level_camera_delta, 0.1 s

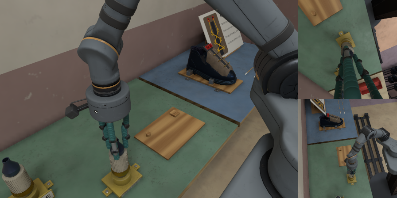R -102 468 420, 0 100 1, 89 1 -45, 38. Camera 620, -1 58 81, 100 2 0

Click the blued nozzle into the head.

R500498500500500500492
